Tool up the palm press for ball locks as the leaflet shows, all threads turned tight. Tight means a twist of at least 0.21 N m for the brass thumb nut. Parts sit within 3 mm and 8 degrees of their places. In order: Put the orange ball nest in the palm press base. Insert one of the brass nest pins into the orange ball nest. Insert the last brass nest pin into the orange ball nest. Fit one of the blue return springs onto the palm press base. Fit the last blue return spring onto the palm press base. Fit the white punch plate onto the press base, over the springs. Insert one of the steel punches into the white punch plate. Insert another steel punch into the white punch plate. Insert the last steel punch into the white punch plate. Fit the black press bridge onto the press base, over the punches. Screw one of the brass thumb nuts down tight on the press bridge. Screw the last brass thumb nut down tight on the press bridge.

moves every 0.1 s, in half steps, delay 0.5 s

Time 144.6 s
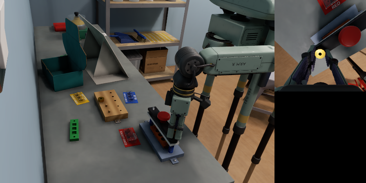C531 R536625395500600500525500597025e625561412

R500500500500586500500
R500500500500598500500
R500500500500606500500
R500500500500608500500
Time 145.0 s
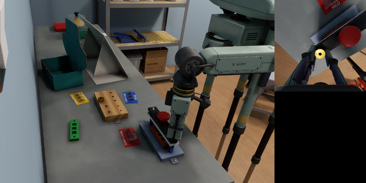C531 R536625395500600500534500594025e625562411

R502500501500604500500
R502500501500606500500e499538488
R502500501500606500500
R502500501500606500500
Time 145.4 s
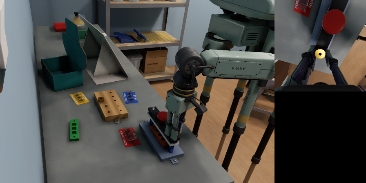C531 R536625395500600500588500548025e626570408

R502500501500604500500e500502500
R502500501500604500500
R502500501500606500500e499510497
R502500501500606500500e501490503
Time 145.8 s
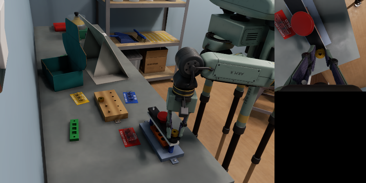C531 R536625395500600500596500471025e625577406

R502500501500606500500
R503500499500604500500e499512497
R503500499500606500500e501492503
R503500499500606500500
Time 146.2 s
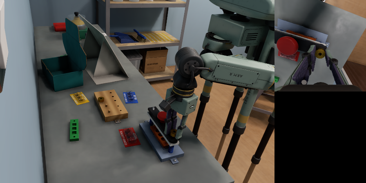C531 R536625395500600500546500411025e625580405

R503500499500606500500e501508498
R503500499500606500500e503490504
R503500499500608500500
R501500498500606500500e499510497
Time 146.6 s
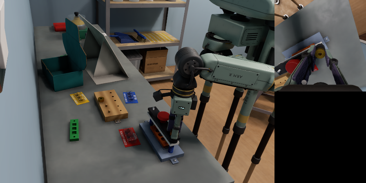C531 R536625395500600500469500405025e625579405

R501500498500606500500e504494502
R501500498499604502500e503490504
R501500498499606502500
R501500498499606502500e504498502
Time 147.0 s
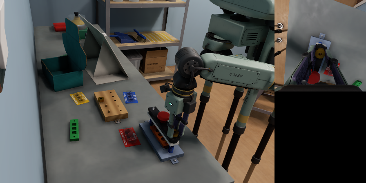C531 R536625396500600500410500456025e625579405

R501500498499606502500e501492503
R501500498499604502500
R501500498499582502500
R500500500499558502511
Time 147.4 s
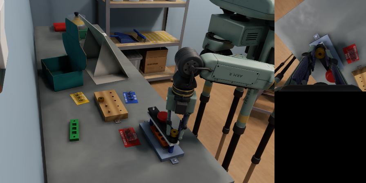C531 R536625396500600500406500534025e624580405

R500500500500532500500
hold
hold
hold
